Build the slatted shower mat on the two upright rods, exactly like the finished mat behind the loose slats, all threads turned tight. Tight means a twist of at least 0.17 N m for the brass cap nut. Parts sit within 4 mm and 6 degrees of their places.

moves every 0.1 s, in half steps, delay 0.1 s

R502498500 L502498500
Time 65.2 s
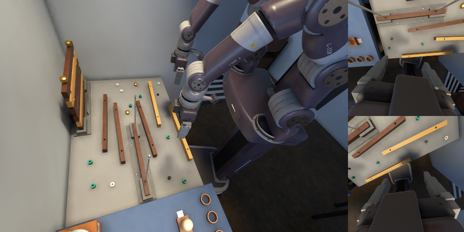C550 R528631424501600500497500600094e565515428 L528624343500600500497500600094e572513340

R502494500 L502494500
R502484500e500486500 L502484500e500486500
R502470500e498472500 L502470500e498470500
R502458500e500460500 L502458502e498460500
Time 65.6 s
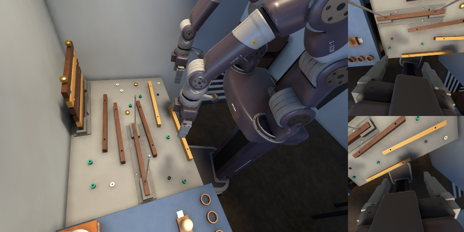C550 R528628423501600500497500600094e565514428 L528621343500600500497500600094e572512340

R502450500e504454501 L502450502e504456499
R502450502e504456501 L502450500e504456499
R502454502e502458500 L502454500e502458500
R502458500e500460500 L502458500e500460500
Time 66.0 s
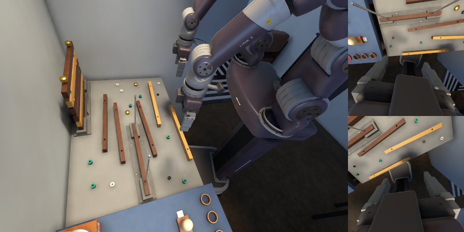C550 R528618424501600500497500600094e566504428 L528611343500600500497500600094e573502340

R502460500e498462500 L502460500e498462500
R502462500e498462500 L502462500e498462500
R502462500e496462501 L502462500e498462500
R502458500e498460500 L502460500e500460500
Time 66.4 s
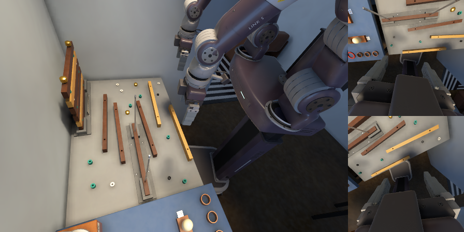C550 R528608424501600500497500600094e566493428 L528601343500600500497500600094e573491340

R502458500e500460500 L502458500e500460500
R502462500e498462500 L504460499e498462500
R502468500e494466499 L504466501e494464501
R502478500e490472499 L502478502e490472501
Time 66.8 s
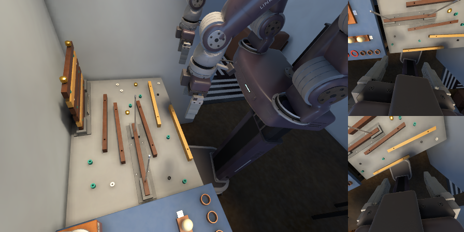C550 R528600423501600500497500600094e566486428 L528593343500600500497500600094e573484340

R502490500
hold
hold
hold
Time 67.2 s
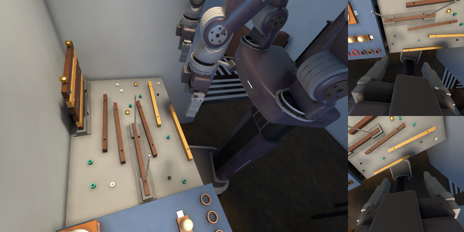C550 R528599423501600500497500600094e564483428 L528592343500600500497500600094e571481340

hold
B501499501
B506493510
R500498502 L500498500 B516482525
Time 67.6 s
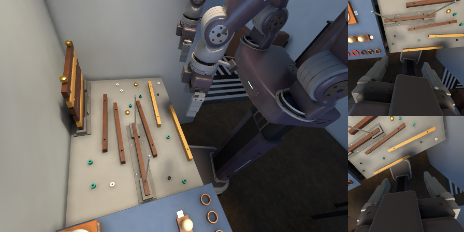C550 R528598423501600500497500600094e564483428 L528592342500600500496500600094e571481340

B526471541
B533464551
B536461556
B536461556
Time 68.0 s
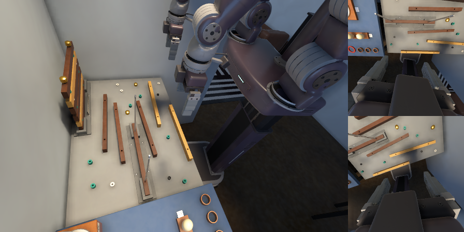C550 R511598424501600500484500599094e549483432 L522592343500600500483500599094e566481346

B533465551
B526472541
B516482526
B506493510
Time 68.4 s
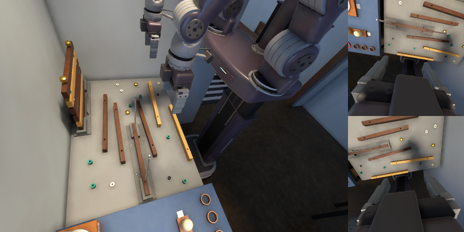C550 R490599421502600500469500595094e526483435 L513592343500600500469500595094e557481353

hold
hold
hold
hold
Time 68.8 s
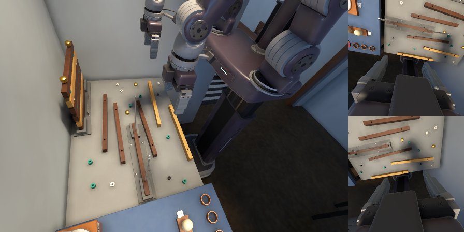C550 R492598420501600500469500595094e526482435 L516592342500600500468500595094e557481353

hold
hold
hold
hold
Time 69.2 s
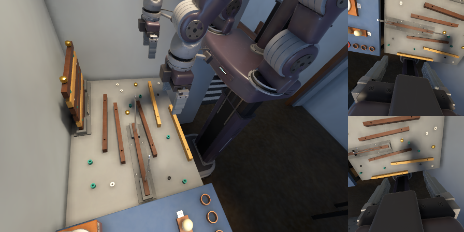C550 R491599420501600500469500595094e525483435 L514592343500600500469500595094e557481353

hold
R499510508500502498460 L511508493501498496460
R496526518503506494460 L520522487501494492460
R492552527503508494460 L531544480503488492460
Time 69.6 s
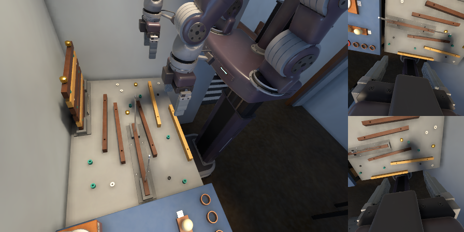C550 R491600421502600500470500596080e524483435 L516593342502600500467500595080e556481352

R489574533502506498470 L542566472503486494470
R487586535499500510500 L547578468497486504500
R485588532495496520500 L545582468494486513500
R488576527493494521500 L538570473494486517500
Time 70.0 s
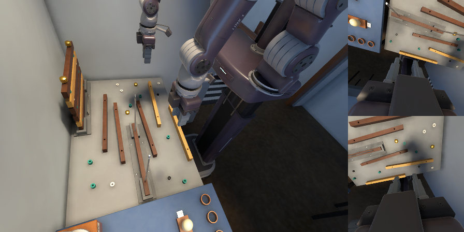C550 R487617428500600500473500596035e513493435 L524609335502600501458500591035e551488346

R491562523495496520500 L529556478492488517500
R491556521496496518500 L525550481492490515500
R489566521491494519500 L527560478492490517500
R484582524489496523500 L535576469489486519500
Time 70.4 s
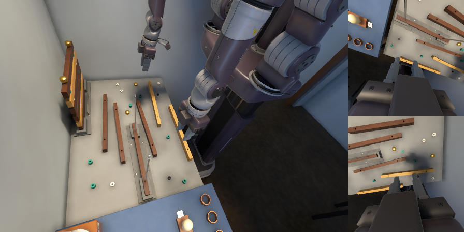C550 R484634434485599495469500595035e502509439 L531625329489599495449499586035e546499337

R486592528488496527500 L539586465487484518500
R488594529488496529500 L541588467485484518500
R488594527488498531500 L539588469485484520500
R488592527487500533500 L536588471483484520500
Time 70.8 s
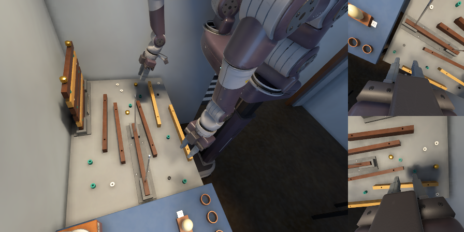C550 R481653439469594486466502594035e496527446 L538642323478596485440498580035e544515328

R490590525487502535500 L532590472481486522500
R491588523489504537500 L530592474479488523500
R493582521494504531500 L528592476477488523500
R496572518497504524500 L525592477475488523500
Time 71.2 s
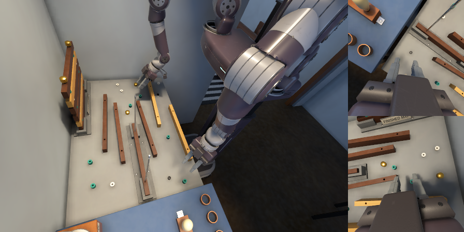C550 R478674444446582479467502594035e495556457 L544663316465588469432498573035e548544319

R498554514498504516500 L523584481477490519500
R501534508499502510500 L518574484482490516500
R501518504e524522499 L514556488486492510500e523582509
Re521504497 L511536493493496505500e512552502
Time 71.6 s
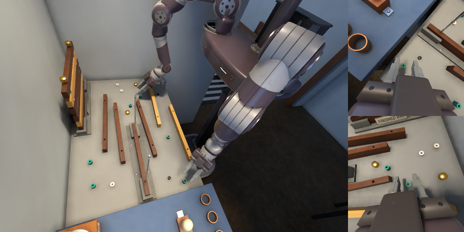C550 R477685447438575479469500595035e502574461 L548683312456577453426500568035e557575320

L507518497498498502500
hold
hold
hold
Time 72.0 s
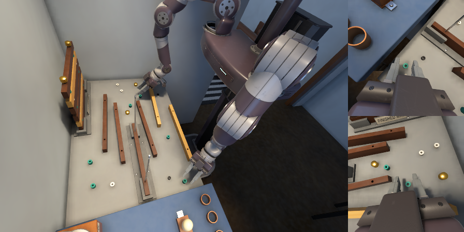C550 R477685447438576479469500595035e503574461 L549685311456576452426500567035e558578320

R500520502 L496520499
R502540502 L490542497
R504546501 L490546497
R502542500 L496540499
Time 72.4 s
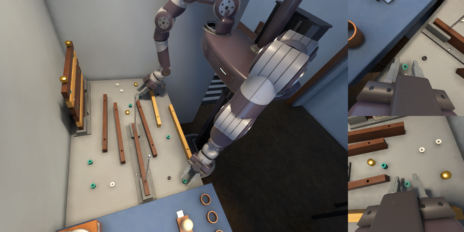C550 R477691447438575479469500595035e504578461 L547691311456576452426500567035e557582322

R504530501 L500528500
R504516501 L502516500
hold
R502500500 L500500500
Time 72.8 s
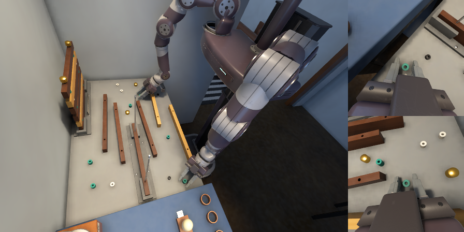C550 R477697447438575479469500595035e506585461 L547697311456576452426500567035e558588324

R502498500502502500479 L500498500500500502479
hold
R502498500500500500500
hold
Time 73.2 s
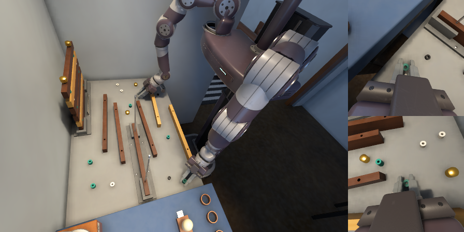C550 R477697447438576480469500595018e506585460 L547697310456575452426499567018e559588324

hold
R500498500500500500494 L502500500498500500494
hold
hold
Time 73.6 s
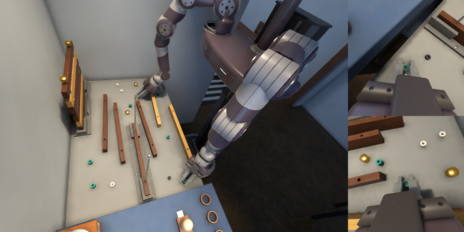C550 R477697447438576480469500595018e506585460 L547697310456575451426500567018e559589324

hold
hold
hold
R504498501
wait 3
R502482500 L502486500
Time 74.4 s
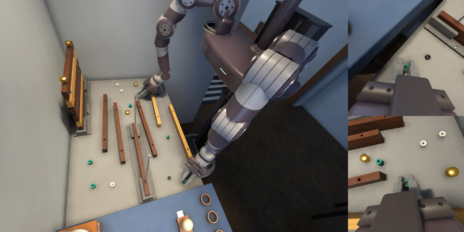C550 R477697447438576480469500595018e506585460 L547697310456575451426500567018e558589324

R502464500 L500468500
R502448500 L500444500502500498500
R501434494500498498500 L498426500505502497500
R502426474501494494500 L490412499507504493500
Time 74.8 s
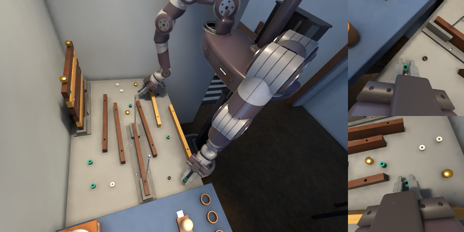C550 R477690447438576480470500595018e504578460 L547690311456576452426500567018e556582322

R505422452501490492500 L480406499508506487500
R505420438505490491500 L472406498508508483500
R502418432511492491500 L468408498508508483500
R500418427513494496500 L468406496508508485500
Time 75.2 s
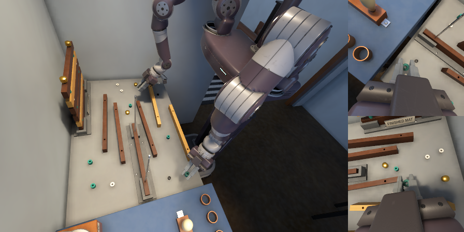C550 R478673438443580479464499593018e499559450 L543670310462582458429503570018e548558320

R500418427512496500500 L469404494508506489500
R500416429512498502500 L465404493505502493500
R497414433512502504500 L461406492503500494500
R493412434507504507500 L452410493
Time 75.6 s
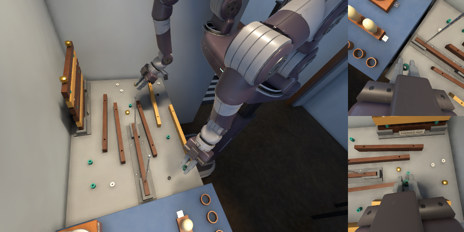C550 R477655422445582486462490592018e503539429 L535649309468587464432505573018e544531323

R493412434505506509500 L445412492500500502500
R495412433501508508500 L436416493499502508500
R498414429497510508500 L428422492496506514500
R501420423493510505500 L422426491492508517500
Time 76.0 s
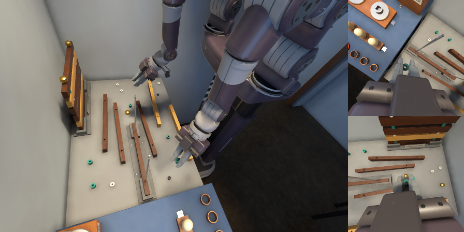C550 R476636408440579492467485593018e514521415 L523630308466587464432504574018e545511331

R506428416490508503500e542442463 L422430491489508521500e506478515
R513436411486506500500 L426440492489508521500
R515446407484504500500 L436456495492508517500
R517458411486498500500 L458480498495504509500
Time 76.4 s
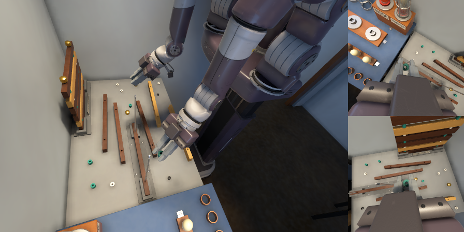C550 R478618387438577489474492596018e526506405 L504614305451578460437500578018e547502336

R515466421488492502500 L478496499497502504500
R512480445492492503500 L492500501
R508492469496494501500
R506498489
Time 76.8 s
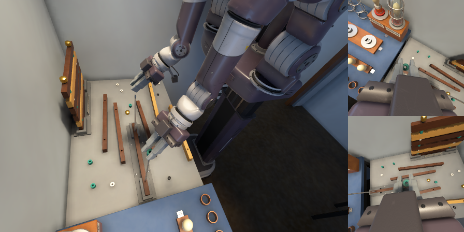C550 R481613372437576482471499596018e530504402 L500613305448576460438500579018e545503337

hold
hold
hold
hold
hold
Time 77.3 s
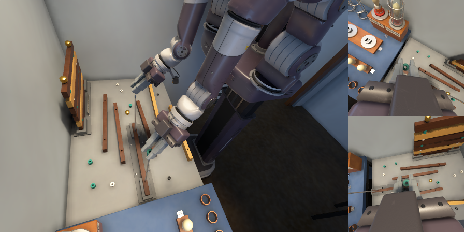C550 R481613370437575480470499595018e531504402 L500613305448576460438500579018e546503337

R499500504 L501496504
hold
R501498504
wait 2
R499512506 L503510507
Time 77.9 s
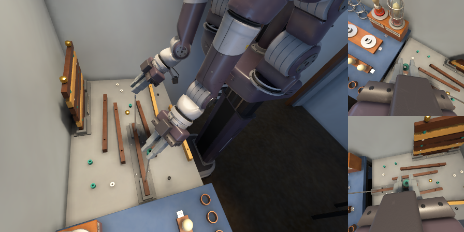C550 R481613371437575480470499595018e531504402 L500612305448576460438500579018e546502337

R499524508 L503522508
R499522506 L501520506
R499514504 L501512504
R502512502 L504510503
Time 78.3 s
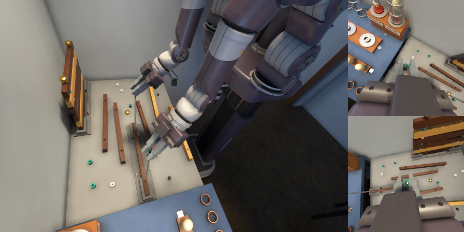C550 R480617371437575480470499595018e529508401 L500616306448576460438500579018e543506336

R504512503 L504512503
R504524503 L502524502
R502540502 L502540502
R500566502 L502566502
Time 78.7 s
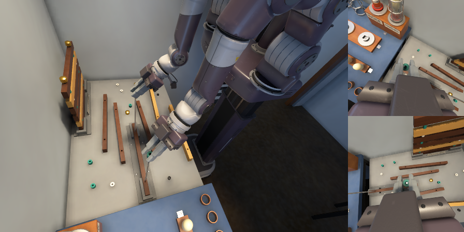C550 R481621372437575481470499595018e528511399 L500620306448575460438500579018e542509336

R500588502 L502586502
R502596502498498500500 L501594504
R504596503 L503596505
R505596505 L505594505
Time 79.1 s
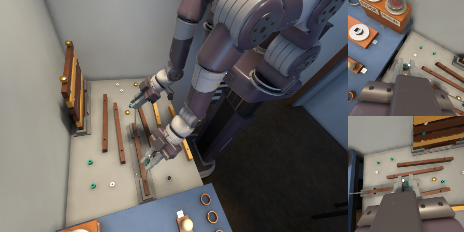C550 R480639371437575481470499595018e525528395 L499638305449576460438500579018e536526333

R503594505 L505594505
R502594502 L503594505
R502596502 L501594504
R503596505 L504596503
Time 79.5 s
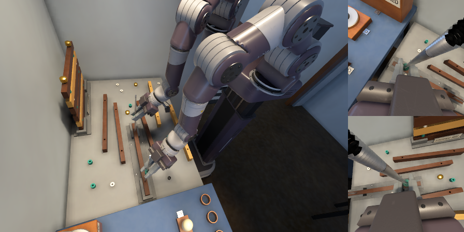C550 R480661372437575480469499595018e523549393 L500660306448575459438500579018e533548331

R503592505 L504592503
R504576503 L503572505
R502554502 L503552505
R501532504 L503532505e502536502
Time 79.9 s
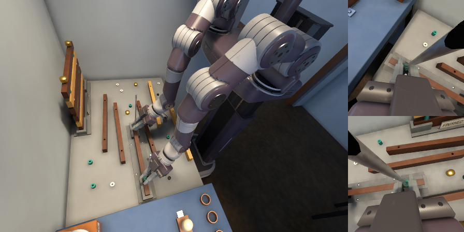C550 R480682372437575480469500595018e525572395 L500681306448575460438500579018e535571332

R501516504500500500516 L504516503500500500516
L504506503
R502500502
hold
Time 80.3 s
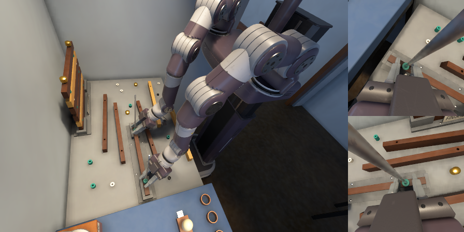C550 R480686372437575480469499595034e525575395 L500685306448575460438500579034e535573332

hold
hold
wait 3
R500496500
hold
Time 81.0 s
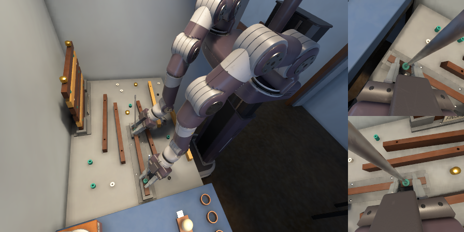C550 R480686372437575480469499595034e525575395 L500685306448575460438500579034e535573332

hold
R502500502
R504498503 L501496504
R515492506 L510492512
R529488512 L525486520500500500510
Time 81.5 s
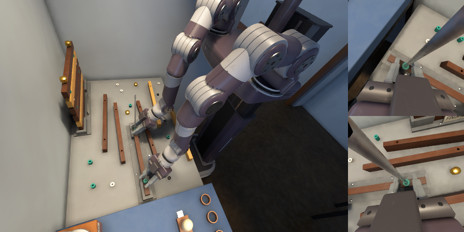C550 R481686372437575480469499595034e525575395 L500685306448575460438500579034e535573332

R540484518 L543476536505500497500
R543480524505500497500 L559472553509500491500
R522480546507504495500 L558470561518492488500
R496482570509508491500 L550472564526484489500
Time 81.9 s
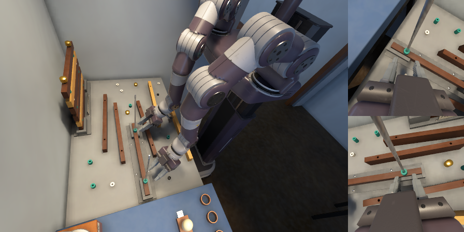C550 R489681378439577483470497595034e527568393 L512679317453581465436497577044e534564336

R472486587508506487500 L536478558527480492500
R456488595502502486500 L527482550527476494500
R450490594496500485500 L526482548527474496500
R449490592490496484500 L526480548527474496500
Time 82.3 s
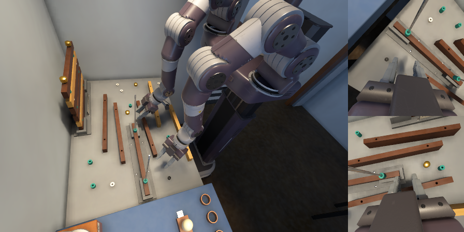C550 R482679395446583486472498596034e517563402 L518675327462589474425487565044e532557339

R450492594488494488500 L523480550525472495500
R450496594485494492500 L523480550523472495500
R449502592484492496500 L523480550521472493500
R449508592486490500500 L523480550521470493500
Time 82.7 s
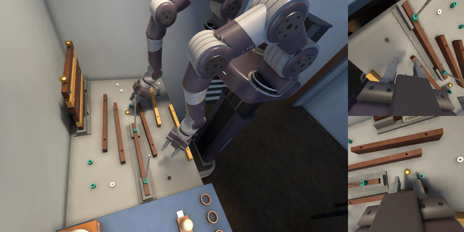C550 R470678416454585475468510594034e501560428 L524671338470594483413480544044e530550345

R449510590489486507500 L523480552521470493500
R447510587494480511500 L525480552519470493500
R445510587502476514500e498518556 L525482552518470490500e488476539
R443512587508474517500 L525482554516470490500
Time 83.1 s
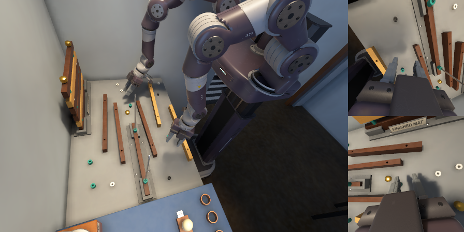C550 R457681435453581464456514588034e495565454 L529667350478597491404480519044e529544352

R448514580509482520500 L525482554516468490500
R458516569510492518500 L524484558514466490500
R471512544508498513500 L526488560512468488500
R484510524505502509500 L526492562510468487500
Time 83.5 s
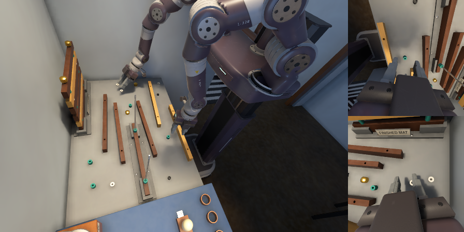C550 R446685453447576463444502583034e498575469 L535663365489599498401489490044e529538367

L527500566508466489500
R500500500 L529512569506470489500
L527528564503480490500
L525540554501492492500
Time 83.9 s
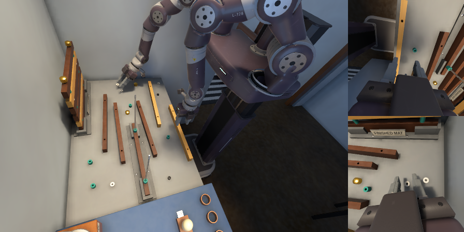C550 R445686454445576464445500584034e498577470 L540665378497600499405497470044e531539380

L519538537
L510526518502504498500
L503514507
L502504500
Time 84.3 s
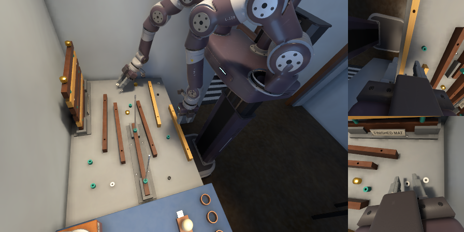C550 R445686454445576464445500584034e498577470 L543672385500600499405500469044e533546390

hold
hold
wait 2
R503496496
L501500496
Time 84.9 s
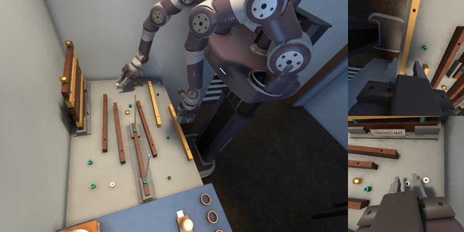C550 R445686454445576464445500584034e498577470 L543672385500600500405500469044e533547390

R503498496
hold
hold
hold
